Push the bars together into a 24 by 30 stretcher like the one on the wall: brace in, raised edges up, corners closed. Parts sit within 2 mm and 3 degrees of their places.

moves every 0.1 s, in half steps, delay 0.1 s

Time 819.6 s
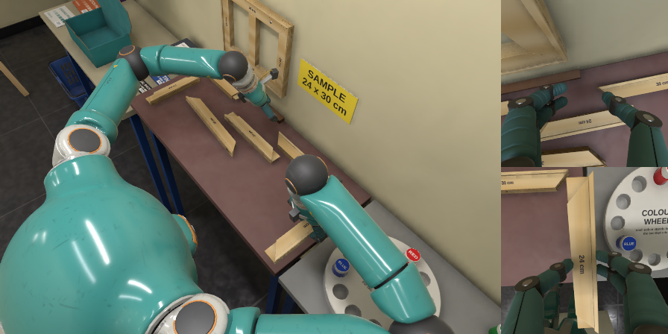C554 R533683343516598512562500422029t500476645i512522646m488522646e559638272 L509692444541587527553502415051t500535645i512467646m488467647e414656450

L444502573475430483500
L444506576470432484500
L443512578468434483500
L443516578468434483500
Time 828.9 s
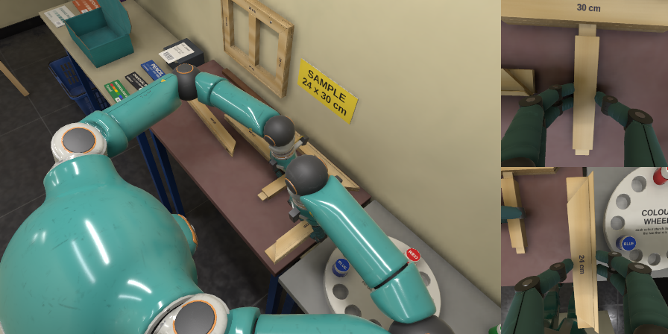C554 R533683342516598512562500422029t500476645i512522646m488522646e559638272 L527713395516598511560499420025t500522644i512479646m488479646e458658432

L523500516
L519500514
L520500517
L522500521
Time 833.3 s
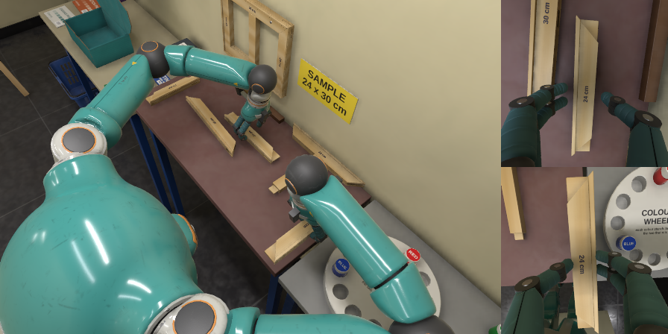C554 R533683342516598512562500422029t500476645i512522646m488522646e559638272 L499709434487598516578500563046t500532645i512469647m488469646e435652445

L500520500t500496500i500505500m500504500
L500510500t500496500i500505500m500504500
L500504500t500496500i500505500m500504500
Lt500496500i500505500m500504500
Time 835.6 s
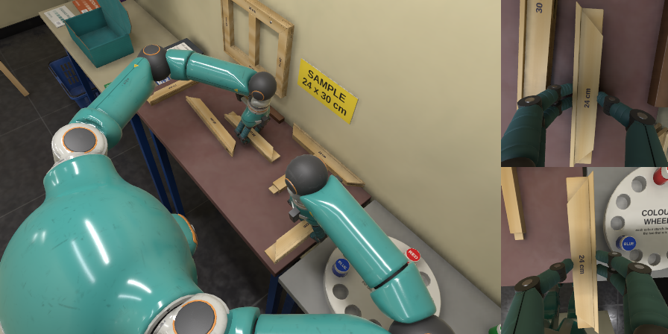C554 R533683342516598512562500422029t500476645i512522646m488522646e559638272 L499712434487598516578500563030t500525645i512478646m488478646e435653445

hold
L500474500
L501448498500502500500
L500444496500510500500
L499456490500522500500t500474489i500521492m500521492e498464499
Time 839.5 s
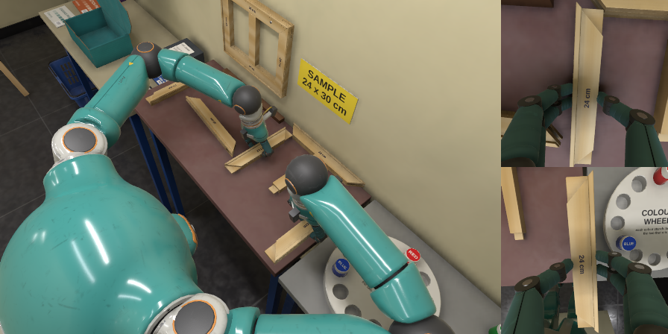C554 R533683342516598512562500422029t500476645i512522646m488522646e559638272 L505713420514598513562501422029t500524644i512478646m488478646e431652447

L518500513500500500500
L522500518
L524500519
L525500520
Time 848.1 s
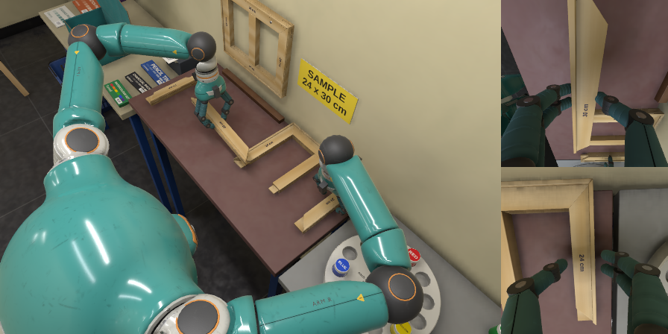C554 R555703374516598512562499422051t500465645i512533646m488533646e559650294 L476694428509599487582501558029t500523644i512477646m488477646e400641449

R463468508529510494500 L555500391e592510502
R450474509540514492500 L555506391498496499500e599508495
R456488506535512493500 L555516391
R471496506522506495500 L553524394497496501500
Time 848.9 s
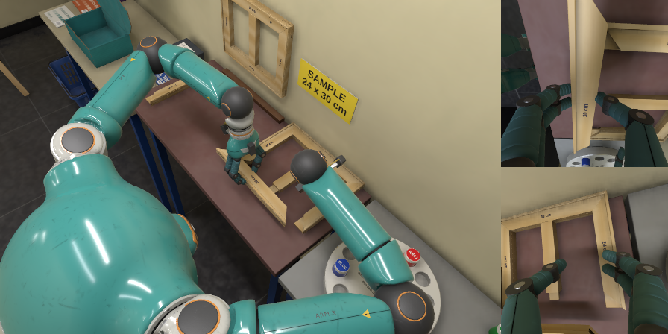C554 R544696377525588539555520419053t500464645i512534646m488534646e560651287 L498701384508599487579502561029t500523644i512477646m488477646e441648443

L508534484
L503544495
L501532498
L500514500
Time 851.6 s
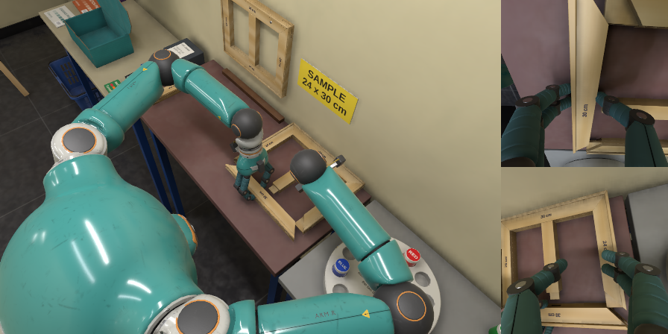C554 R543696377525588539555520419048t500467645i512532646m488532646e560651287 L502712383509599485578502562034t500525644i512474646m488474647e442654442

R498500499i500501500m500501500 L500496500t500504500i500497500m500497500
R489496491497500501500t500498500 L500476500t500508501i500494500m500494500e500480500
R478492479493502503500 L498458499500502500500e500470500
R460488462489502503500 L495456501502510501500
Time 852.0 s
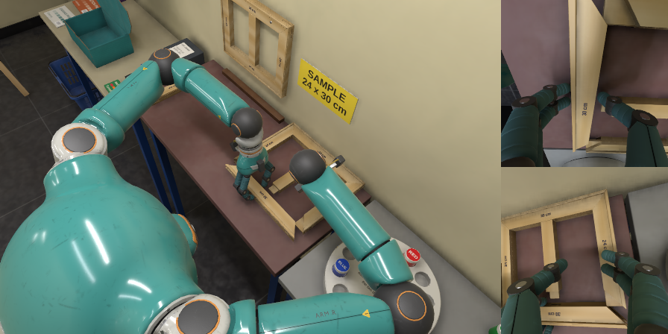C554 R542696375525589538555519419050t500466645i512533646m488533647e560650288 L502709383510599486578501562044t500531645i512470646m488470647e442651442

R443488447485502505500 L489460503507520500500
R429496436480504509500 L480464506516532493500t500501500
R422508429476504509500 L473468507526544485500
R426522434474502508500e496494526 L467470508533554476500
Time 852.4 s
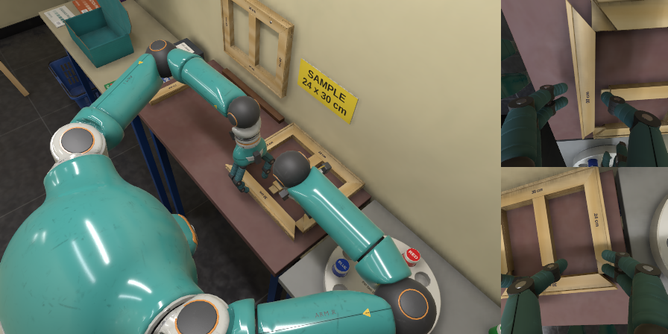C554 R528695363521594526552512415050t500466645i512533646m488533647e560647290 L499700384511599492589494546049t500534645i512468646m488468647e440645443

R437530445475502506500e496502530 L463472510536562472500
R456528461482502506500e494506525 L461484514530568485500
R474526477489502503500 L463496515526572504500
R488534488 L466512514521570522500
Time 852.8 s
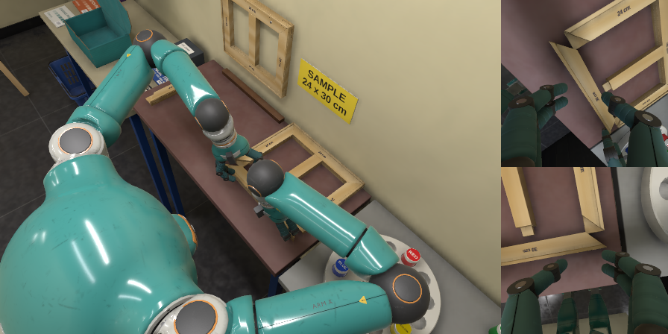C554 R515701351517598511550500414050t500466645i512533646m488533646e559648294 L490696387525597506596476488049t500534645i512468646m488467647e433640445

R496542495 L468524513522566532500
R498530499499500502500 L469532512521562527500
R500514500 L472532511518556516500e499504502
L476528509513542506500
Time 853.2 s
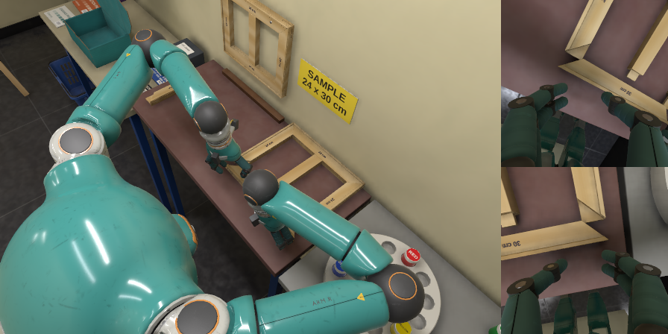C554 R515707351517598509550500414050t500466645i512533646m488533647e559652295 L484701390512599511584496446049t500534645i512468646m488467647e434642445

L485524505509526501500
L495532501504512500500
L500540500500506500500
L500530500
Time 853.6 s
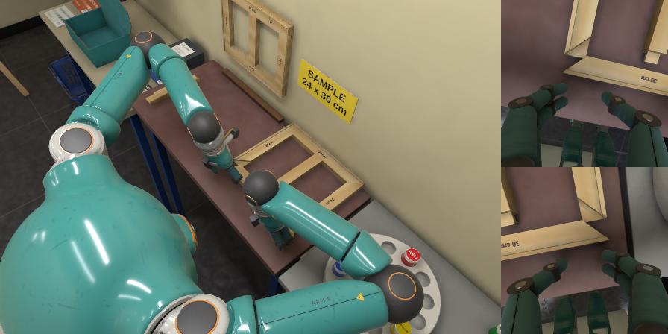C554 R515708351517598509550500414050t500466645i512533646m488533646e559652295 L481709391513598514573500432049t500534645i512468646m488467647e433645446

L499514502
hold
hold
hold
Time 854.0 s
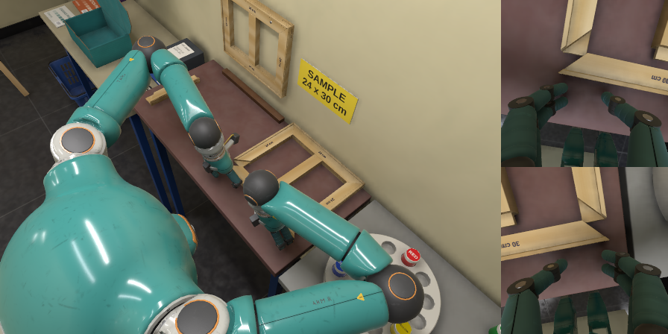C554 R515708351517598509550500414050t500466645i512533646m488533646e559652295 L481711391513598514573500432049t500534645i512468646m488467647e433647446

R506508509 L506508506
R513512517 L513514510
R516508517 L514510511
R515502514 L514502511
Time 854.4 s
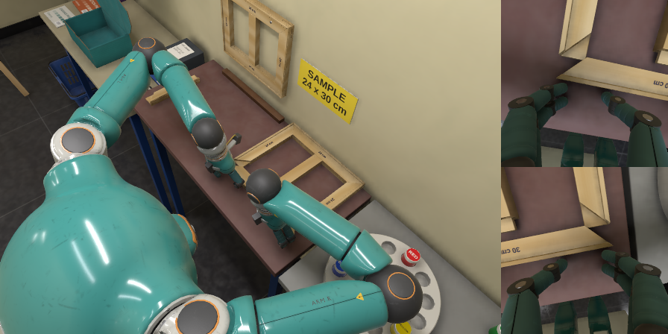C554 R517709353516598509550500414050t500466645i512533646m488533646e559654295 L483712393513598514573500432049t500534645i512468646m488468646e433648446

R514500511 L514500511
R516500512 L513500513
R513502510 L513502510
R509502508
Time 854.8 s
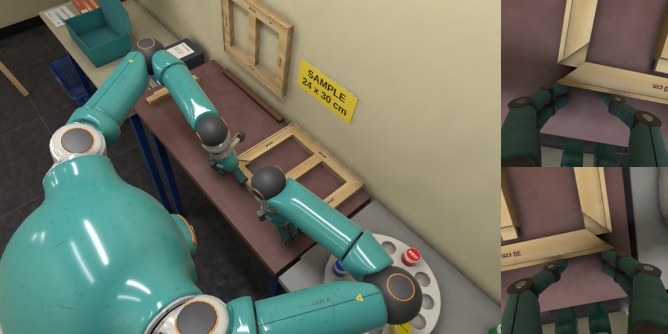C554 R519709355516598509550500414050t500466645i512533646m488533647e559654295 L485712394513598513573500432049t500534645i512467646m488467646e433648446

Rt500500501 Lt500501500i500499501
L504500505501500498500
Rt500499501i500499501
R505500503
hold
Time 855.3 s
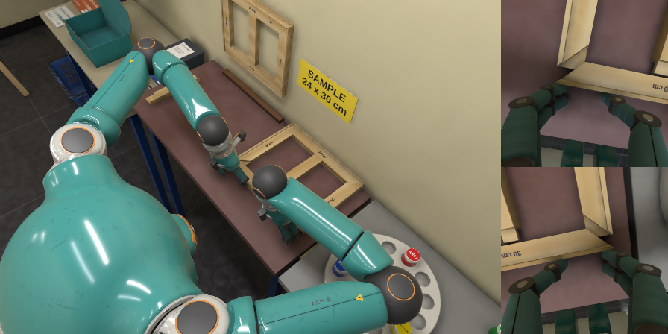C554 R519709355516598509550500414050t500466646i512533647m488533647e559654295 L485712395513598514573500432050t500534645i512467647m488467646e433648446

Ri500499500
hold
R507502504t500499500 L506500506t500501501m500499501
R509502508 L509500508
R511500509 L513502510
R513500510 L514502511
R514500511 L514502511t500501500
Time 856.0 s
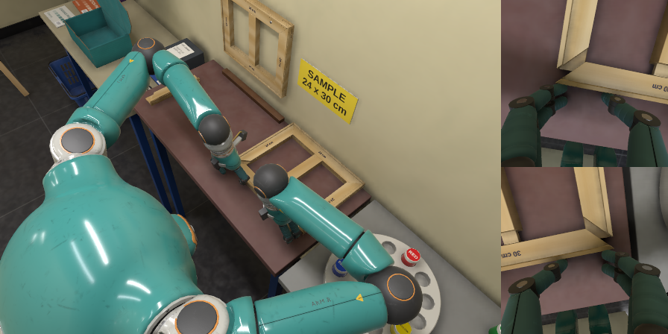C554 R520709356516598509550500414050t500466646i512533647m488533647e559654295 L486712396513598514573500432050t500534646i512467647m488467647e433648446

R514500511t500499499 L514502511
R515502509 L514502511
R514502508 L513502510i500501499
Lt500502500i500502499
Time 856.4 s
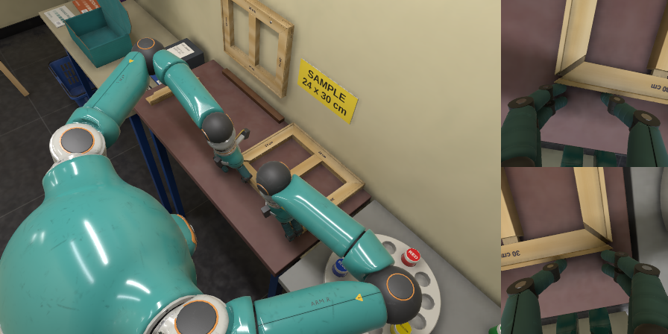C554 R522709357516598509550500414051t500465645i512532647m488533647e559654295 L488712397513598514573500432050t500533646i512466647m488467647e433648446

R505500503t500501500i500501500 Lt500502500
Lm500500499
Li500502500
Ri500501500 L505500503t500502500
Rt500501501 L505500503
Li500502500
R508500502 Lt500503500i500503500m500500501
R510500504i500502500 L507500504
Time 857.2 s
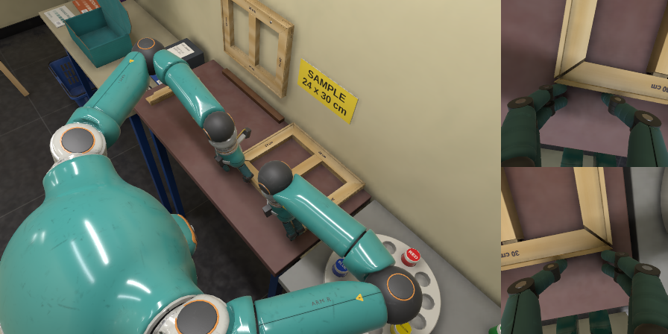C554 R522709358516598509550500414050t500466646i512532646m488533646e559654295 L488712397513598514573500432050t500534645i512466646m488467646e433648446

R511500505 L511500505
R509500505 L511500505
R511500505 L511500505t500502500
R510500504 L509500505
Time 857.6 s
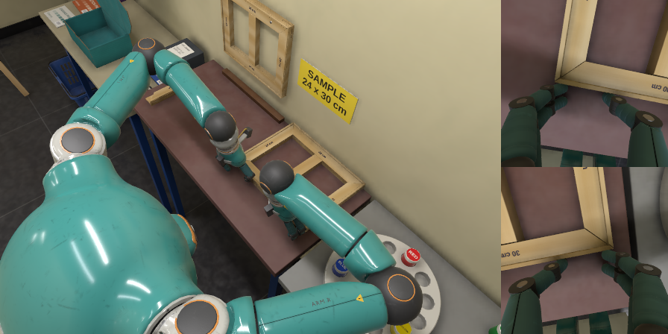C554 R524709358517598509550500414050t500467646i512534646m488533646e559654294 L490712398513598514573500432051t500536645i512468646m488466647e433648446

R509500505 L510500506
R512500507t500499499 L512500507t500500501i500500501
Li500499500
R512500507i500499500 L511500509t500500501
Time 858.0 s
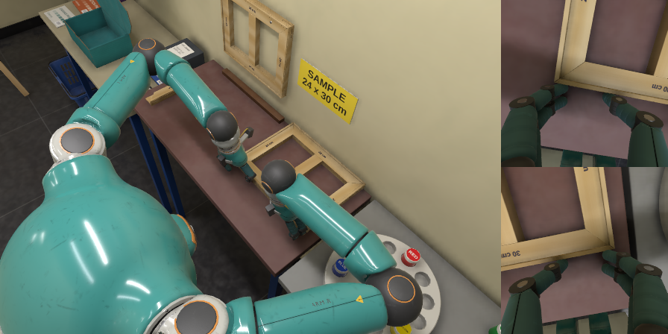C554 R524709358516598509550500413050t500466645i512534646m488533646e559654294 L490712398513598513573500431050t500535646i512467647m488467647e433648446

Ri500499501
hold
Lt500500499
R514500508
Lm500501499
Rt500499501
R512500507 L511500509
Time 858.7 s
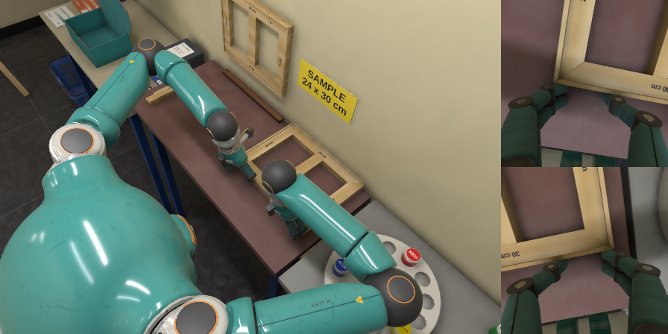C554 R524709358516598509550500413050t500466645i512533647m488533647e559654294 L490712398513598513573500431050t500534645i512467646m488468646e433649446

R509500505 L506500506t500500501
R503500502 L501500503t500500501
R496500495 L495500497m500499501
R491496492 L490496494
R491480492 L490478494
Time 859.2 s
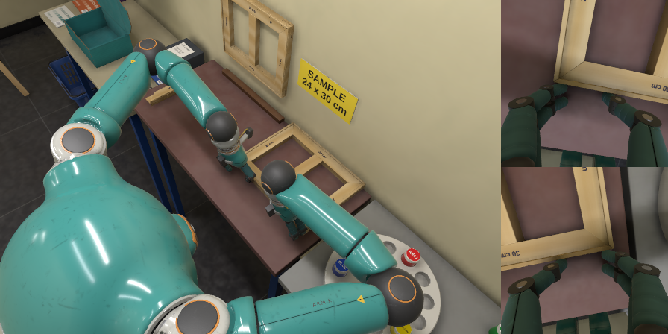C554 R523709357517598510550500413051t500465646i512533647m488533647e559654294 L490712397513598514573500432050t500534646i512467646m488467646e433648446

R496460495 L495460497e496470500
R505448499505500499500i500500499 L495450504501500498500
R513440498515498495500t500500499 L494446513500500496500
R524428498530496490500 L491440527502502489500
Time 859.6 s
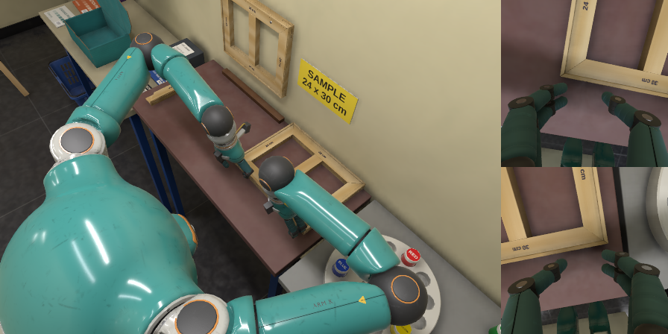C554 R524700357518598513550502414051t500465646i512533647m488533646e560648291 L488703398515598514573499432050t500534646i512467646m488467647e430642446

R533424496542494486500 L485436540504502486500
R528444496536494487500e503476422 L482436548506502483500
R520470498524496491500e499488448 L483444551505502480500
R512488500512498496500e498496473 L486462543504502486500
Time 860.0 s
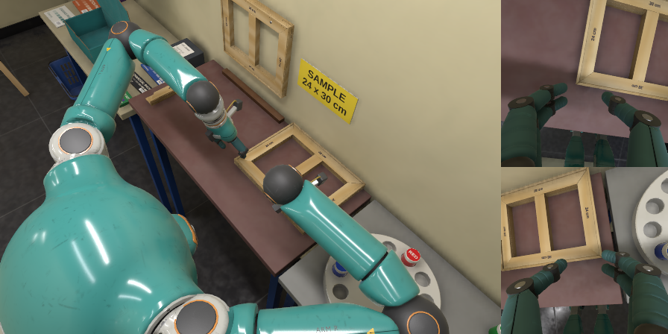C554 R530686356526589538555519419051t500465645i512533646m488533646e560643276 L486690406527595517571492431050t500534646i512467646m488467647e413635448

L489478529504500490500
L496490514
R500500500
hold
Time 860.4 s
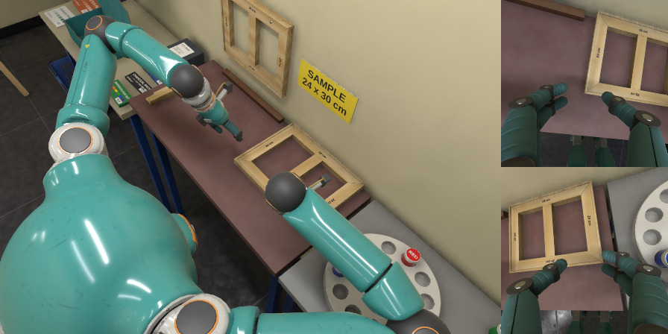C554 R531685356527587541555521419051t500465645i512533646m488533646e560643274 L484685412533593518571489430050t500534646i512467646m488467647e407634448

L500500500
hold
hold
hold
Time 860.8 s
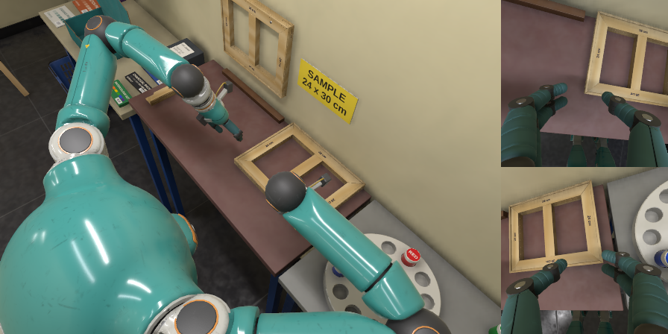C554 R531685357527587541555521419051t500465645i512533646m488533646e560643275 L484685412533593519571489430050t500534646i512467646m488467647e407634448

hold
hold
hold
hold
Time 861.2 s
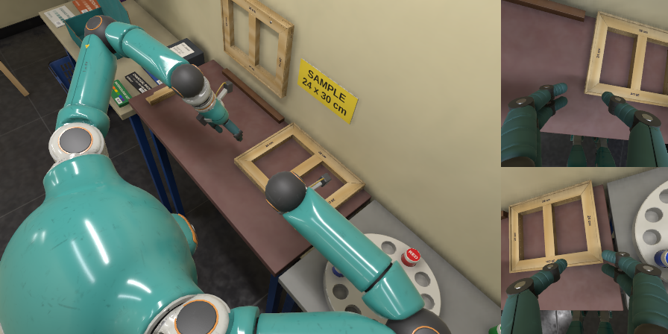C554 R531685357527587541555521419051t500465645i512533646m488533646e560643275 L484685412533593519571489430050t500534646i512467646m488467647e407634448

done
